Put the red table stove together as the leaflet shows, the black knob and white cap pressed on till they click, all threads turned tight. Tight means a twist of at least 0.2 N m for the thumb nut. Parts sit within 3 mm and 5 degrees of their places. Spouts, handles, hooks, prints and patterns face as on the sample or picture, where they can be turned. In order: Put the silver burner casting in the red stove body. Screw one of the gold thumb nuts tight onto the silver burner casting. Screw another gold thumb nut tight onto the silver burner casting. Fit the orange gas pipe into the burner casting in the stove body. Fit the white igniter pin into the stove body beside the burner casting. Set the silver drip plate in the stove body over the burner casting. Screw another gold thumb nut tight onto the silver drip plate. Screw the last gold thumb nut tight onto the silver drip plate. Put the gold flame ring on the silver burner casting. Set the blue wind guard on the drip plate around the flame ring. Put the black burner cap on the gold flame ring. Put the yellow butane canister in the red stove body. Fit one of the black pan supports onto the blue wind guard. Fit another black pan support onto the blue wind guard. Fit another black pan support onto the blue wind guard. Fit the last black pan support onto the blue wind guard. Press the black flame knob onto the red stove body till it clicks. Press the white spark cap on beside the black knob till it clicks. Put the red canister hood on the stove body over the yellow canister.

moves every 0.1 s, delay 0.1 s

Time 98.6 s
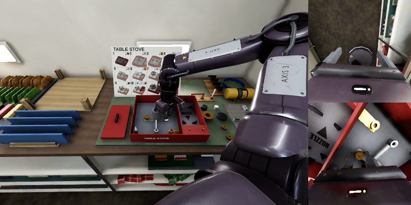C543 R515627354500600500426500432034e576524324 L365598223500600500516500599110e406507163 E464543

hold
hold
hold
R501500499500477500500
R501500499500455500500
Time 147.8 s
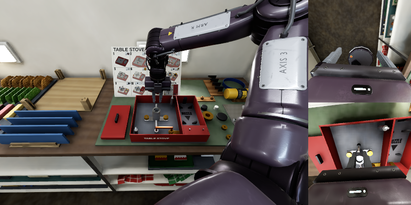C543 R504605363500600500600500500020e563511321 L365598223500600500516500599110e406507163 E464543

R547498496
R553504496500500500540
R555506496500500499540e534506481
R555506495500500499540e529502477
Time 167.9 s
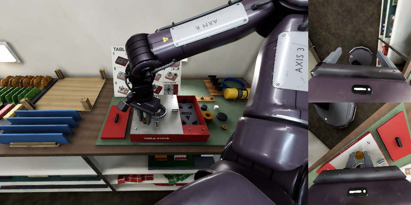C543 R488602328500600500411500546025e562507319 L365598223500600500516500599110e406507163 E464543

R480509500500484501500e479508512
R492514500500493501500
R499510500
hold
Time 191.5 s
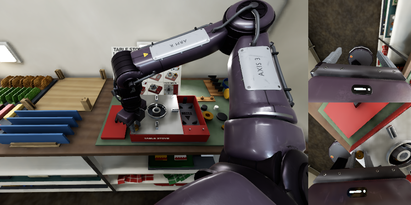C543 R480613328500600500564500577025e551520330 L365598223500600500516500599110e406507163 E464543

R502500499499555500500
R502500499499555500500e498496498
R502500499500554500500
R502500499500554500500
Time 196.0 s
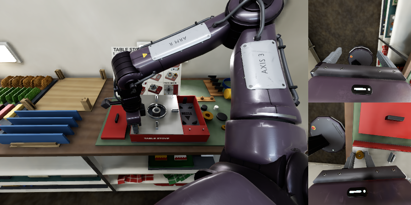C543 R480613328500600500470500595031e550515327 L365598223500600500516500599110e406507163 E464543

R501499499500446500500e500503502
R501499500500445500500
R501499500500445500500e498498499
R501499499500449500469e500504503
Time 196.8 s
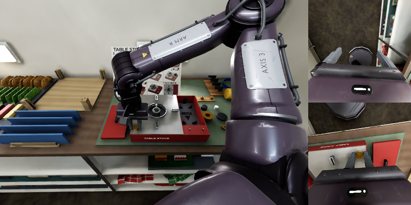C543 R480613328500600500400500503025e550514327 L365598223500600500516500599110e406507163 E464543

R502500499500500500500
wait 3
R502500499500520500500
R502500499500541500500
R501500499500548500500e501509506
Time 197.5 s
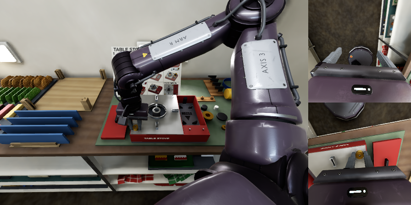C543 R480613328500600500400500507025e550514327 L365598223500600500516500599110e406507163 E464543

R501499499500549500500
R501499499500549500500
R501499499500548500500e501509506
R501499500500548500500
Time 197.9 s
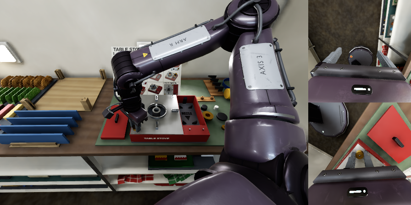C543 R480613327500600500437500578025e550517329 L365598223500600500516500599110e406507162 E464543

R501499500500548501500e500501501
R501499500500548501500
R501499500500548500500
R501499500500549500500
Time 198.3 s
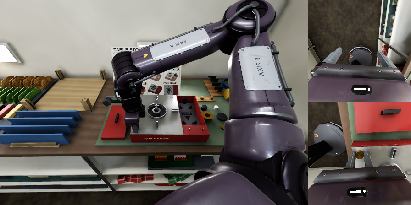C543 R480613328500600500505500600025e551519330 L365599223500600500516500599110e406507163 E464543

R501499500500549500500e498498499
R501499500500548500500
R501499500500548501500
R501499500500548501500
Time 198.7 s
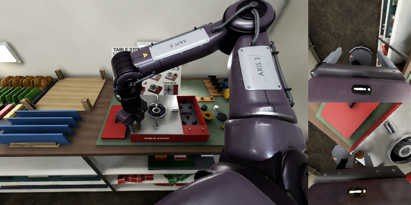C543 R480613328500600500571500571025e551519330 L365598223500600500516500599110e406507163 E464543

R501499500500547500500e499497499
R501499500500542500500
R501499500500536501500
R502499500500533501500
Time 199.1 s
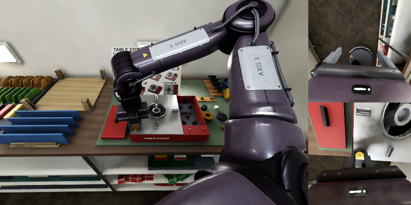C543 R480613328500600500600500509025e551519330 L365598223500600500516500599110e406507163 E464543

R502499500500533500500
R502499500500533500500e499498499
R502499500500532500500e498494497
R502499500500532500500
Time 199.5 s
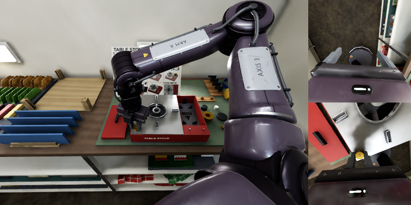C543 R480613327500600500591500459025e551520330 L365598223500600500516500599110e406507163 E464543

R502499500500533500500
R502499500500533500500
R502499500500533500500
R502499500500533500500e499497499
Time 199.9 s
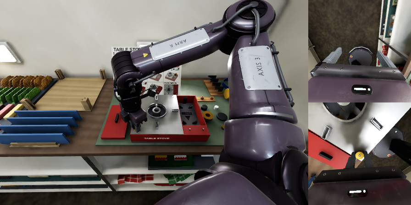C543 R480613327500600500561500421025e551519330 L365598223500600500516500599110e406507163 E464543

R502499500500533500500
R502499500500533500500
R502499500500532500500
R501500500500489500500
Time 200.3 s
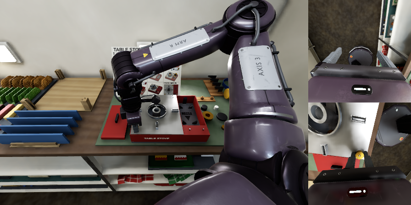C543 R480613328500600500516500401025e551519330 L365598223500600500516500599110e406507163 E464543

hold
hold
hold
hold
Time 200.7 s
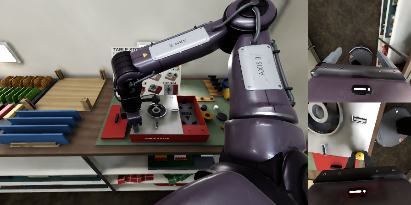C543 R480613328500600500525500403024e550518330 L365598223500600500516500599110e406507163 E464543

R500500499500508500500
R500500499500515500500e501506504
R501500500500511501500
hold
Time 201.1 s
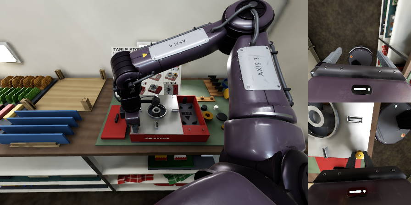C543 R480613328500600500512500401024e550519330 L365598223500600500516500599110e406507163 E464543

R502500500500501500500
hold
hold
R501500500500511500500
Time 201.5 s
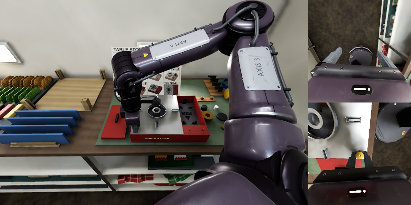C543 R480613328500600500510500401024e551520330 L365598223500600500516500599110e406507163 E464543

R501500500500523500500
R501500500500528500500e496494497
R501500500500528500500
R502500500500521500500
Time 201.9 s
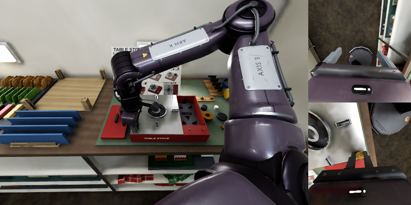C543 R480613328500600500478500402023e550519330 L365598223500600500516500599110e406507163 E464543

R501500500500490500500e499501501
hold
hold
hold
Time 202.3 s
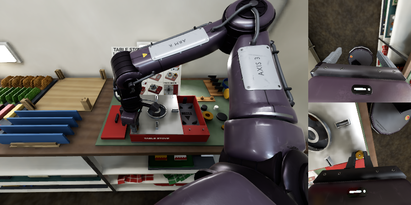C543 R480613328500600500481500402023e550519330 L365598223500600500516500599110e406507163 E464543

hold
R501499500500507500500
R501499500500515500500
R501499500500513500500
hold
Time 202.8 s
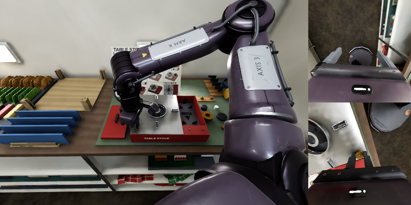C543 R480613328500600500470500405023e550519330 L365598223500600500516500599110e406507163 E464543

hold
R502499499500502501510
hold
hold
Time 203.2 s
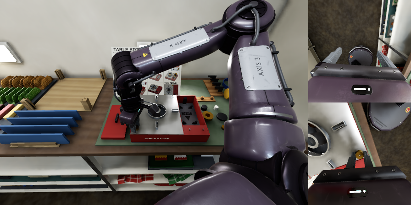C543 R480613328500600500468500405023e551519330 L365598223500600500516500599110e406507163 E464543

hold
R501500500500501500500
R501500500
R501498500
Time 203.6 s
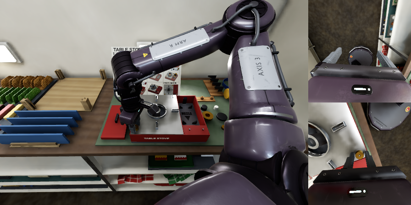C543 R480613328500600500467500406033e551519330 L365598223500600500516500599110e406507163 E464543

R501490500
R502480500
R506474499500498500500
R513473500500495500500e514484488
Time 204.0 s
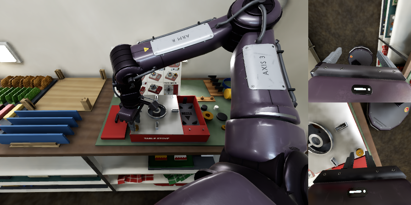C543 R480607328500600500467500406033e552517329 L365598223500600500516500599110e406507163 E464543

R528483503500488500500e527490488
R543495505500482500500e539497487
R552502506500478500500e545498481
R555504506500477500512e546497475
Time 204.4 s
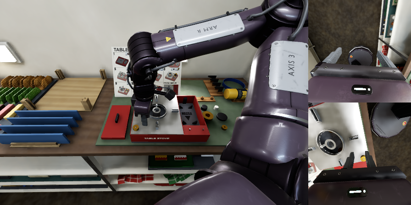C543 R494602329500600500488500401033e564514323 L365598223500600500516500599110e406507163 E464543

R557505505500476500500e544499472
R557505505500476499500e542500469
R556506506501476499500e538501466
R557506507501476500500e538509466
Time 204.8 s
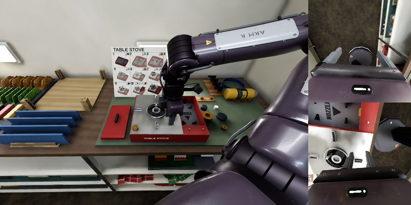C543 R518604332499600500524500403043e585514311 L365598223500600500516500599110e406507163 E464543

R557505506501476499500e535513467
R557505505500476499500e524500462
R558505506500476499500e514487457
R558504506501476499500e507484459
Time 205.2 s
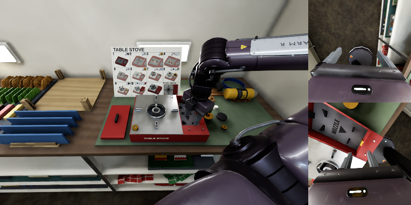C543 R542607335499600499558500418045e600517295 L365598223500600500516500599110e405508163 E464543

R557505506501476499500
R557505506501476499500
R557505506501476499500e504499477
R555507505501476500500e504502484
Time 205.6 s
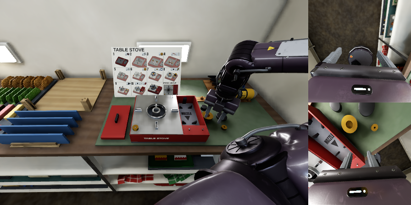C543 R567610338499600500583500444045e602511279 L365598223500600500516500599110e405507163 E464543

R548514504500479500500e501500494
R538521504500483499500
R522524502500489499500
R509522500
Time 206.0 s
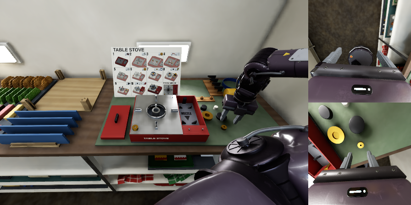C543 R586617340499600500596501470045e603512275 L365598223500600500516500599110e405507163 E464543

R502513499501499500500
hold
hold
hold
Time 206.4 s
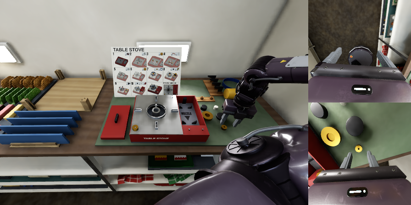C543 R587622340499600500596501473045e604514277 L365598223500600500516500599110e405507163 E464543

hold
hold
R499499499
hold
hold
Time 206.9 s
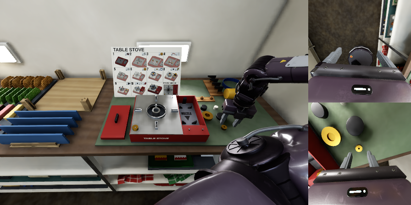C543 R587622340499600500596501472045e604513277 L365598223500600500516500599110e405507163 E464543

hold
R500506501500499500500
R500514503
R500519503500499499500
R500520503500499499500
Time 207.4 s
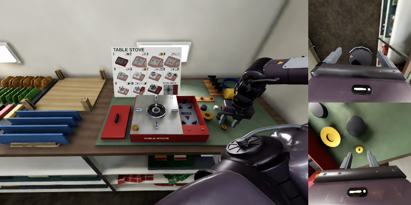C543 R587625341499600500596501473045e604515279 L365598223500600500516500599110e405507163 E464543

R500516501
R501511499
R501506499
hold
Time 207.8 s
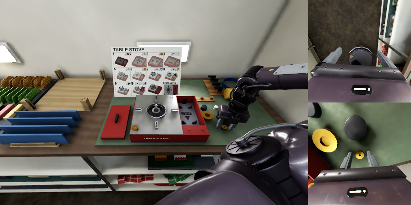C543 R587632341500600500597500474045e605518283 L365598223500600500516500599110e405507163 E464543

hold
hold
R500499499500500500460
R500499499500500500460
R500499499500500500460
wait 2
